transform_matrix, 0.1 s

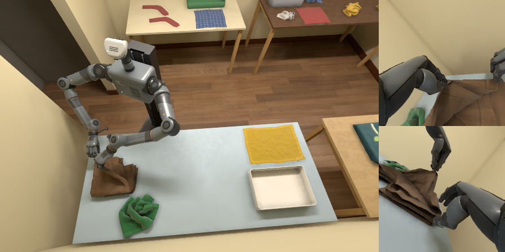R 568 -103 72, 58 30 -76, 67 35 65, 41, tips 17 18 123, 26 76 124, 6 76 125, -15 76 121. L 632 33 171, 39 -15 -91, -85 32 -42, 0, tips 16 -40 124, 24 -52 125, 6 -48 125, -13 -47 121. Base. Camera 720 690 1329, -43 -18 -88, -37 93 0
right matrix: -0.464 0.673 0.575 0.568 0.886 0.354 0.300 -0.103 -0.002 0.649 -0.761 0.072; gripper: 0.041; thumb: 0.017 0.018 0.123; index: 0.026 0.076 0.124; middle: 0.006 0.076 0.125; ring: -0.015 0.076 0.121
left matrix: -0.357 -0.849 0.389 0.632 -0.934 0.323 -0.152 0.033 0.003 -0.417 -0.909 0.171; gripper: 0.000; thumb: 0.016 -0.040 0.124; index: 0.024 -0.052 0.125; middle: 0.006 -0.048 0.125; ring: -0.013 -0.047 0.121
base: 0.000 0.000 0.000

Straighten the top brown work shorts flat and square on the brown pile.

right matrix: -0.464 0.673 0.576 0.567 0.886 0.355 0.300 -0.102 -0.002 0.649 -0.761 0.072; thumb: 0.017 0.019 0.123; index: 0.026 0.075 0.124
left matrix: -0.367 -0.832 0.417 0.618 -0.930 0.328 -0.163 0.037 -0.001 -0.448 -0.894 0.167; thumb: 0.017 -0.051 0.121; index: 0.023 -0.043 0.123; middle: 0.006 -0.045 0.124; ring: -0.013 -0.048 0.121
